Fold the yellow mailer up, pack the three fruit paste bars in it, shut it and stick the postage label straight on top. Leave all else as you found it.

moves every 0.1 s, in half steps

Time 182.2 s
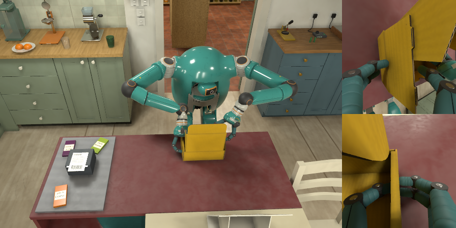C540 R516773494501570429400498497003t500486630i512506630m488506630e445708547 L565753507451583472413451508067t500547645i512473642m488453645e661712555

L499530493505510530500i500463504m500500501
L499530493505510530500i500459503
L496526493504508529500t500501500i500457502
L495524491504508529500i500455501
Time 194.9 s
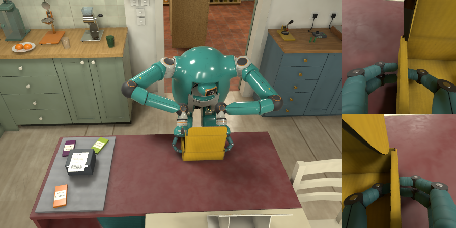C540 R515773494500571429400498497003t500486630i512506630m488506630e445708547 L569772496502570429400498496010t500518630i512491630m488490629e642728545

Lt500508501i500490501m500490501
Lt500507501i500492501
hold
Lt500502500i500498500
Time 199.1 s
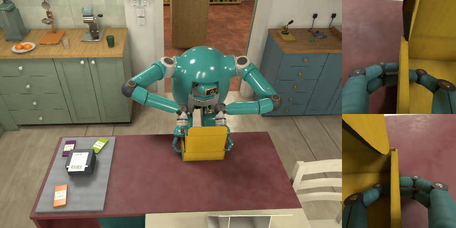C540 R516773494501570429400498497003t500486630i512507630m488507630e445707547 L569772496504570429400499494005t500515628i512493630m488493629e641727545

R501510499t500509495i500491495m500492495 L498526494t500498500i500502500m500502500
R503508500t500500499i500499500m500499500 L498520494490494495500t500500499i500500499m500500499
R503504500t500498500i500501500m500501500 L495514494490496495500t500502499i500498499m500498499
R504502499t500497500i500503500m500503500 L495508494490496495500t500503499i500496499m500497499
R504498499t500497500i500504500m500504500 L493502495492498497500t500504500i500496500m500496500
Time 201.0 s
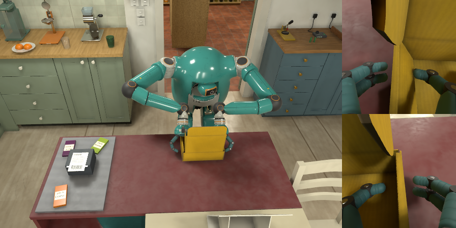C540 R516772494500569428400498497048t500467629i512532630m488532630e446707547 L566772495501572430400498496044t500534630i512473630m488473630e640727544

L492508497500504506500i500505500m500505500
R500502500 L499506496i500505500
L502508496i500499500m500505500
L504508499t500492498i500504498m500504498
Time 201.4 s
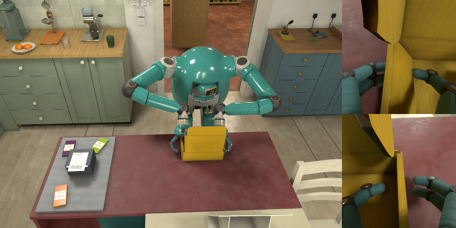C540 R516772494500569428400498497048t500467629i512532630m488532630e446707547 L565772495498572431400495498040t500534630i512476631m488477630e640728545

L507508499t500485495i500510496m500509496
L510508499t500480492i500515493m500513493
L510506499t500486494m500513494
L508506500t500489497i500513496m500515495
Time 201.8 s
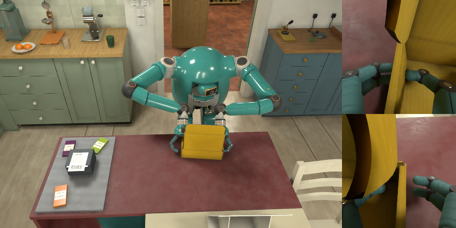C540 R516772494500569428400498497048t500467629i512532630m488532630e446707547 L566773494499572431400496497014t500517624i512487626m488485627e641728545

L508504500t500493500m500513496
Lt500493500i500509499m500513496
L507504499t500492498i500510498m500515494
L510504499t500491497i500511497m500516493
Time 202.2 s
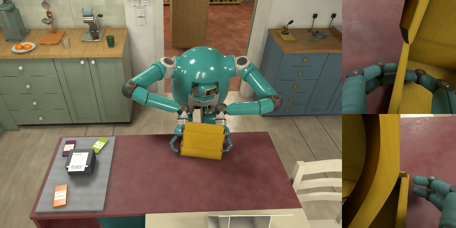C540 R516772494500569428400498497048t500467629i512532630m488532630e446707547 L567772495499572431400496498006t500514626i512492627m488489629e642727545

Lt500489496i500512496m500517492
L509504498t500487494i500513494m500518490
hold
L506506498
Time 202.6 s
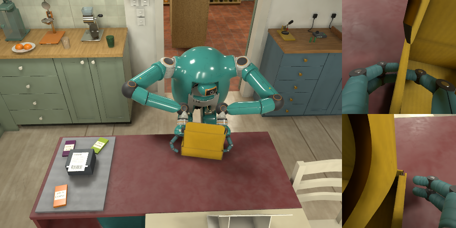C540 R516772494500569428400498497048t500467629i512532630m488532630e446707547 L568772495498572431400496498005t500514627i512493629m488491631e644727546

L504506499
hold
hold
L504508496499498499500t500489495i500510494m500514490
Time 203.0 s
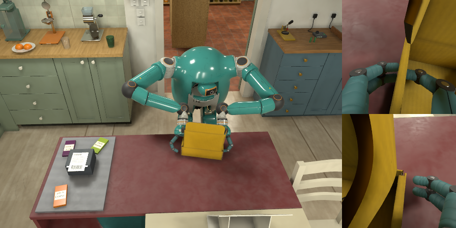C540 R516772494500569428400498497048t500467629i512532630m488532630e446707547 L568772495498572431400496498005t500514628i512494629m488491631e644727546

L504508496497494497500t500492497i500508496m500512492
L506510495498492494500t500494498i500506497m500511493
L503510495498494494500t500495499i500505497m500510493
L503514495498494494500t500496499i500504498m500509494
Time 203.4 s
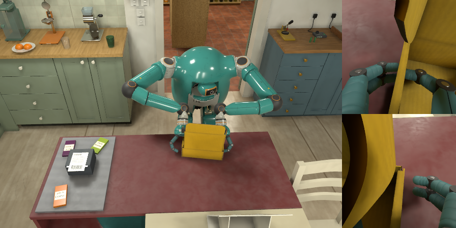C540 R516772494500569428400498497048t500467629i512532630m488532630e446707547 L569772494503571430400500495005t500515628i512494630m488491630e641727545

L503518495499494496500t500496500
L502522496t500496500i500503499m500508495
L503526497500496497500t500496499
L503528497500496497500t500495497i500503499m500505499
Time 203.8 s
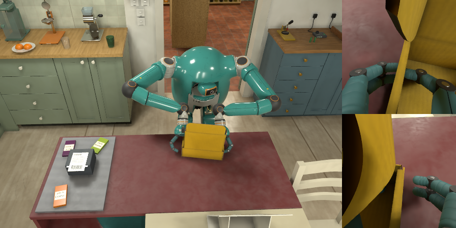C540 R516772495500569428400498497048t500467629i512532630m488532630e446707547 L569773494508571430400502491006t500516629i512494629m488492629e639728544

L502530496499496496500
hold
hold
R500500503500504500500t500503500i500496500m500496500 L503514497499502501500t500497499i500503499m500504499
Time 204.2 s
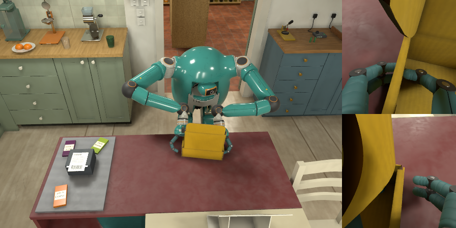C540 R516772495500569428400498497048t500467629i512532630m488532630e446708547 L569774494510571430401504490006t500515628i512493630m488491630e638728544

R500500508501506499500t500504500i500495500m500495500 L501508499498502504500t500499500i500501500m500502500
R502502511500508497500 L500502497497504505500t500501500i500499500m500499500
R501502513499508499500t500506500i500495500m500495500 L497498497497506505500t500502500i500498500m500498500
R501502513499508499500i500495500m500495500 L496496498497506505500t500504500i500497500m500497500
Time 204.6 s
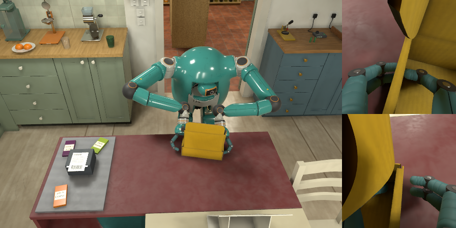C540 R516772497497569428400499503036t500473629i512526630m488526630e447708546 L569774494506571430400501493010t500517629i512491630m488488631e639728544

R501500513500508500500t500504500i500495500m500495500 L494494500497504505500t500505500i500496500m500496499
R501502513500508500500t500502500i500495500m500495500 L494494500498504504500t500505500i500490500m500493499
R501502513501508499500t500502500i500495500m500495500 L493494498498504504500t500504501m500493499
R501502513500510497500t500502500i500495500m500495500 L493494498498502504500i500494500
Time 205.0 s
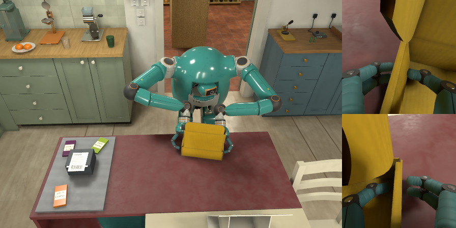C540 R516772500493570428400500509027t500476630i512520630m488520630e448709545 L567773494501570429400498496024t500523629i512483630m488481630e641728545

R501502513499508499500t500503500i500495500m500495500 L494496500500502503500m500499500
R500504508500504500500t500504500i500495500m500495500 L497498500
Rt500504500i500495501m500495501 Lm500502500
R497504500t500504499i500495500m500495500 Lt500494499i500501500m500501500
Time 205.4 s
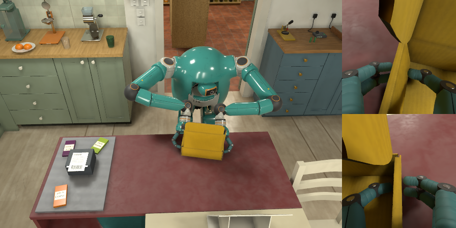C540 R516772501491570429401500512019t500480630i512515631m488515630e449710544 L567772494500570429400497497025t500524630i512482630m488481630e641728545

R497504500t500504500i500495500m500495500 Lt500491498i500504499m500503499
Rt500504500i500495500m500495500
R497504500t500504500i500495500m500495500 Lt500496498
R497504500t500505500i500498500m500495500 Lt500498500m500503499
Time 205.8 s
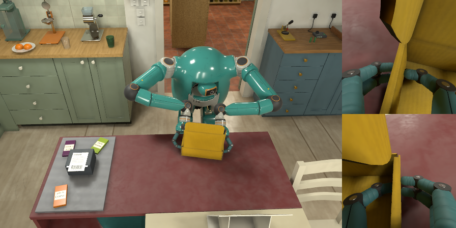C540 R516773501491570429401500512008t500484630i512510631m488509631e449710544 L567772494500570429400497497016t500517628i512485629m488482630e641728545

Rt500505500i500501500m500500499 Lt500499500m500502499
Rt500503498i500497498m500497498 Lm500501500
Rt500509494i500491495m500492495
Rt500514489i500485491m500486492 Lm500502500
Rt500515488i500485491m500486491
Rt500516488i500485491m500485491 Lt500500501i500500501
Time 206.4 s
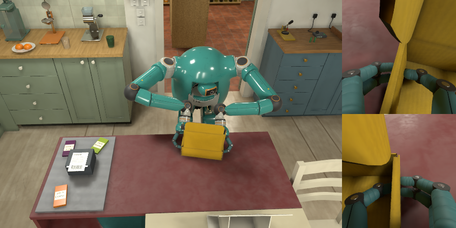C540 R515773501491570429401500513004t500487629i512509630m488508630e449710544 L567772494500570429400497497016t500517629i512485629m488482630e641728545

Rt500516489 Lm500501500
L499500501t500501501
Ri500485491
hold
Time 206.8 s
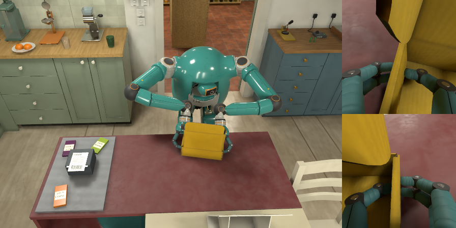C540 R515773501491570429401500513004t500487629i512509630m488508630e449710544 L567772494500570429400497497017t500517630i512485631m488482631e641728545

hold
Li500499500
R499504496 Lt500497498i500502498m500505497
R499502490497494500500 Lt500492495i500507496m500509495
R498502483497488500500 Lt500486492i500511494m500514493
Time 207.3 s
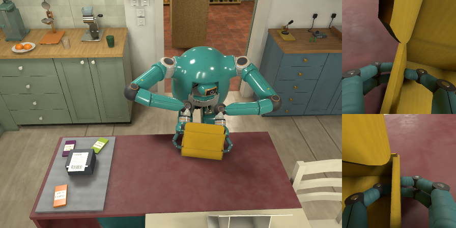C540 R515773501492570429401500512004t500487629i512508630m488508630e448710545 L567772494500570429400497497014t500515628i512486629m488483630e641728545

R498502480499488501500 Lt500486492i500512494m500515492
R500504479499488501500 Lt500490495
R500504479497488500500 L500498500500502503500t500490495i500513494m500516492
R500504479497488500500 L501498501i500514493
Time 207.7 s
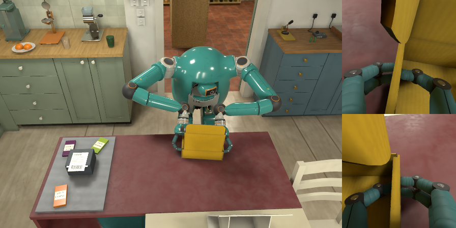C540 R515773497497570428400500504004t500487629i512509630m488508630e446709547 L567772494501571429400497495005t500509626i512487629m488485630e640728545

R499504477497488500500 L504498502498504504500i500515493m500517491
R497504479499488499500 L504500502t500490494i500515492m500517490
R496504477500488500500e487492509 L504502502498506504500i500515491
R496506480499490501500e490492506 L504504502t500490493
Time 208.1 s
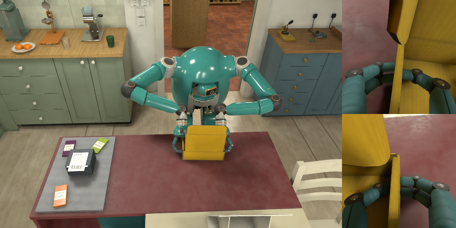C540 R516773493503570428400501496004t500487629i512508630m488507630e444708548 L568772494501572430400497495004t500509628i512488630m488487631e641727545

R494508487 L507504502
R493508493 L506504500496506504500
R493510495
R493510495 Lt500489492
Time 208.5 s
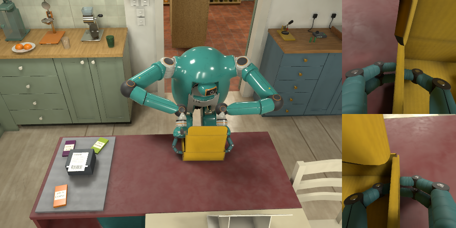C540 R516773492505569428400500494004t500486629i512508630m488507630e444707548 L568772494500572431400496496004t500509628i512489630m488488630e643727545

hold
hold
R495510497t500515491i500488494m500489494 L503504500494502500500t500492494i500512492m500513491
Rt500513492i500490495m500490495 L504504499493504498500t500494495i500510493m500511492
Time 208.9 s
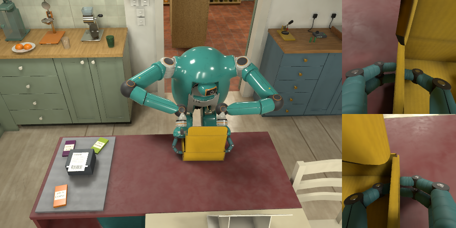C540 R516773492505570428400500494004t500486629i512508630m488507630e444707548 L568772494500572431400497497004t500510628i512489630m488488630e643727545

R496510498t500511493i500491495m500491495 L504504499495504497500t500495496i500509494m500510493
R499510499t500510494i500492496m500492496 L504506499495502497500t500496497i500508495m500508494
Rm500493496 L503508497495502497500t500496498i500507496m500507495
Rt500509495i500493497m500493497 L503510497495500497500i500506497m500506496
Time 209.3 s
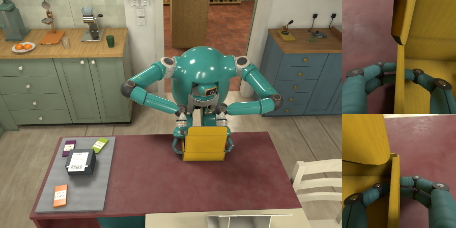C540 R516773492505570428400500494004t500486629i512508630m488507630e444707548 L569772494501572431400499498004t500511629i512489630m488489629e642727545

Rm500494497 L503514497t500496498
L502516496m500505496
Lt500497498
Rt500508495i500494497 Li500505497m500505497
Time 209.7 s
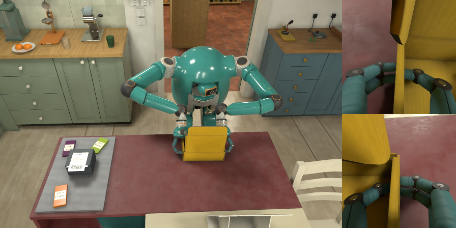C540 R516773492505570428400500494004t500486629i512508630m488507630e444707548 L569772494501572431400499498005t500511629i512489630m488489629e642727545

hold
hold
hold
Rt500508496
L503516497t500498500i500504498m500504498
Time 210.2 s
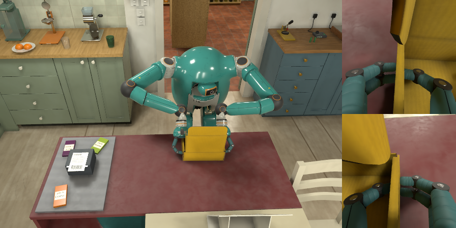C540 R516773492505570428400500494004t500486629i512508630m488507630e444707548 L569772494501572431400499498005t500511628i512489629m488489629e642727545

L503518497m500503498
L502522496t500499500
L502524496493502501500i500503498
L502526496t500497498i500502499m500501500
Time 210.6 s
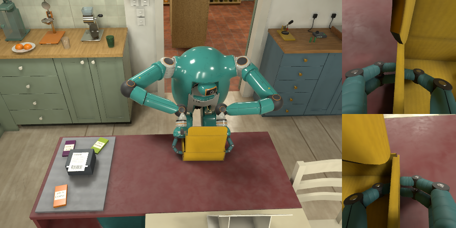C540 R516773492505570428400500494004t500486629i512508630m488507630e444707548 L569772494501572430400499498006t500512629i512489629m488489629e642727545

L502530496493502501500t500498498
hold
L504532496
L504532496492502500500
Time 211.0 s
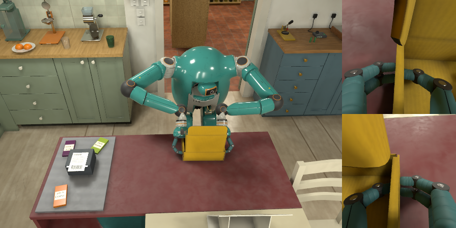C540 R516773492505570428400500494004t500486629i512508630m488507630e444708548 L568773494499572430400498498006t500511628i512488629m488488629e643727545

hold
hold
Lt500497498i500504499m500503499
Lt500492495i500508497m500508497
Lt500486490i500513493m500512493
hold
Lt500486490i500515493m500514493
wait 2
Lt500493496i500508497m500507497
Lt500500499i500501500m500501500
Lt500502500i500499500m500498500
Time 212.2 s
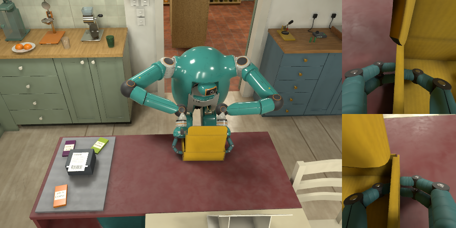C540 R516773492505570428400500494004t500486629i512508630m488507630e444708548 L568773494499572431400498499005t500510628i512488630m488488630e643727545

Lt500503500i500497500m500497500
Lt500504500i500496500m500496500
Lt500508500i500493500m500493500
Lt500507501i500493501m500493501
